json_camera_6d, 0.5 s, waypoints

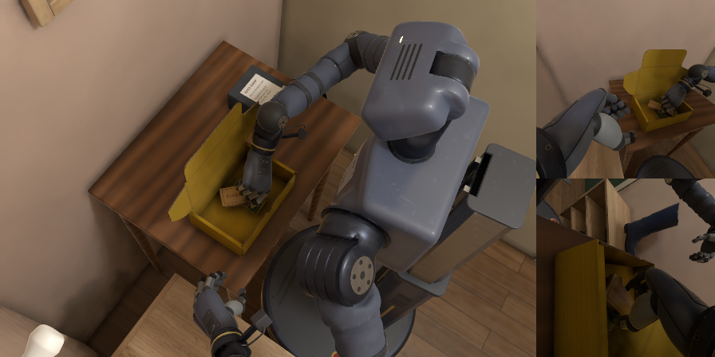R -57 37 1331, -52 45 73, 20 89 -40, 33, tips 14 13 124, 15 78 125, 6 45 63, -10 42 56, -22 41 51. L -74 216 1057, 29 -23 93, 83 54 -12, 33, tips 15 -23 124, 21 -71 125, 4 -71 125, -12 -72 122, -27 -74 109. Base. Camera 1264, 3 -42 -91
{"right": {"position": [-0.057, 0.037, 1.331], "rotation": [0.833, 0.057, 0.551, 0.204, 0.893, -0.400], "gripper": 0.033, "thumb": [0.014, 0.013, 0.124], "index": [0.015, 0.078, 0.125], "middle": [0.006, 0.045, 0.063], "ring": [-0.010, 0.042, 0.056], "little": [-0.022, 0.041, 0.051]}, "left": {"position": [-0.074, 0.216, 1.057], "rotation": [0.478, -0.808, -0.344, 0.830, 0.544, -0.125], "gripper": 0.033, "thumb": [0.015, -0.023, 0.124], "index": [0.021, -0.071, 0.125], "middle": [0.004, -0.071, 0.125], "ring": [-0.012, -0.072, 0.122], "little": [-0.027, -0.074, 0.109]}, "base": [0.000, 0.000, 0.000]}

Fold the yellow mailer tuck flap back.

{"right": {"position": [-0.055, 0.032, 1.319], "rotation": [0.833, 0.057, 0.550, 0.204, 0.893, -0.401], "gripper": 0.038, "thumb": [0.014, 0.012, 0.125], "index": [0.015, 0.083, 0.125], "middle": [0.006, 0.044, 0.073], "ring": [-0.010, 0.041, 0.063], "little": [-0.021, 0.039, 0.056]}, "left": {"position": [-0.075, 0.216, 1.058], "rotation": [0.478, -0.808, -0.345, 0.830, 0.544, -0.125], "gripper": 0.033, "thumb": [0.015, -0.023, 0.124], "index": [0.021, -0.071, 0.126], "middle": [0.004, -0.071, 0.125], "ring": [-0.012, -0.072, 0.122], "little": [-0.027, -0.074, 0.109]}, "base": [0.000, 0.000, 0.000]}
